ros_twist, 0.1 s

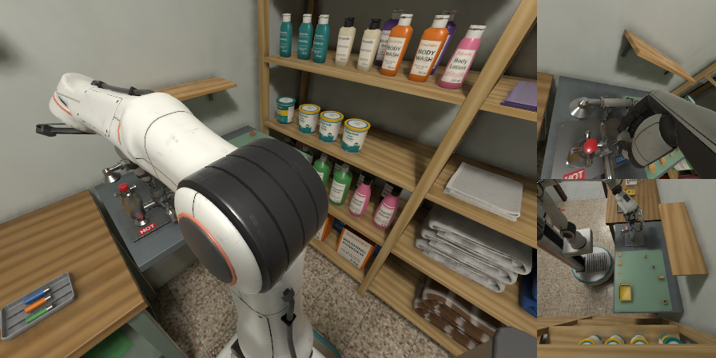R 605 -89 1028, 0 0 -100, 70 -72 0, 13, tips 21 48 175, 34 82 177, 8 83 177, -14 60 79, -31 60 72. Base. Head -51 39. Camera -5 90 1429, 49 -60 -63, -78 -63 0

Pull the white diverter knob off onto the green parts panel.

twist: {linear: {x: 0.000, y: -0.001, z: 0.032}, angular: {x: 0.00, y: 0.00, z: 0.00}}
gripper: {position: 0.000}
thumb: {thumb_x: -0.005, thumb_y: -0.031, thumb_z: 0.020}
index: {index_x: -0.002, index_y: 0.014, index_z: 0.012}
middle: {middle_x: 0.004, middle_y: 0.014, middle_z: 0.010}
ring: {ring_x: -0.001, ring_y: 0.011, ring_z: -0.003}
little: {little_x: 0.000, little_y: 0.000, little_z: 0.000}
cmd_vel: {linear: {x: 0.000, y: 0.000}, angular: {z: 0.00}}
head: {pan: 0.00, tilt: 0.00}
